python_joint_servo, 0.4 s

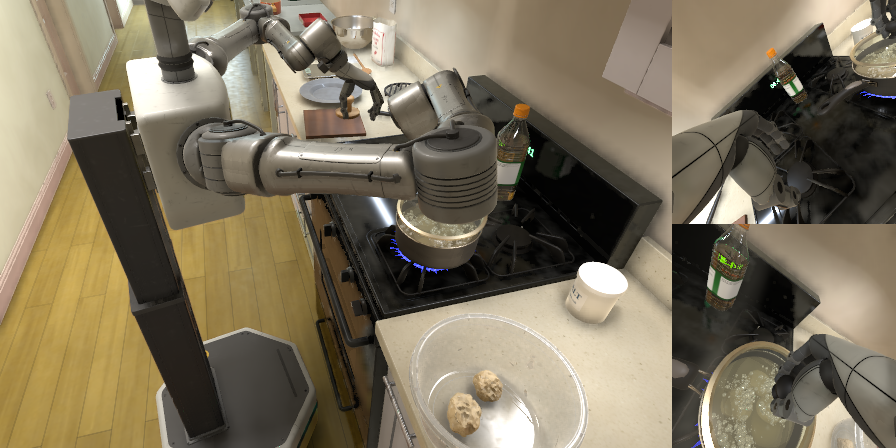R joints 87 76 -77 121 -111 88 -89, 536 -267 1128, -8 -2 -100, 89 -44 -6, 22, tips 15 29 134, 25 66 135, 6 68 135, -11 63 131. L joints 73 67 -63 144 58 -79 76, 521 129 1158, 0 0 -100, -94 35 0, 59, tips 12 -13 134, 25 -88 136, 6 -89 135, -11 -90 131. Torso joints 804. Base. Camera -5 -901 1701, 31 71 -63, 91 -40 0
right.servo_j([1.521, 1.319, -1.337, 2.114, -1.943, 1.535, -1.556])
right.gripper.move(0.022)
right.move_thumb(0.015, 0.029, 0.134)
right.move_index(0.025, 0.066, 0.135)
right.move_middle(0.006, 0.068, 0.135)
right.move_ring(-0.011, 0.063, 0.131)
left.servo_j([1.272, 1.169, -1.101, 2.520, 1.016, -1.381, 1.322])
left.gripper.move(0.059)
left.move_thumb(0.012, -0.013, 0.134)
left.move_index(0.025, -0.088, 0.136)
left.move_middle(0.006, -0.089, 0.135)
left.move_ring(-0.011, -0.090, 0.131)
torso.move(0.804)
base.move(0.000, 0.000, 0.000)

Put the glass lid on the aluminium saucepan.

right.servo_j([1.503, 1.272, -1.361, 2.098, -1.964, 1.560, -1.547])
right.gripper.move(0.006)
right.move_thumb(0.011, 0.040, 0.131)
right.move_index(0.024, 0.063, 0.134)
right.move_middle(0.006, 0.063, 0.133)
right.move_ring(-0.011, 0.061, 0.131)
left.servo_j([1.272, 1.169, -1.101, 2.522, 1.016, -1.381, 1.323])
left.move_thumb(0.013, -0.014, 0.134)
left.move_index(0.025, -0.089, 0.136)
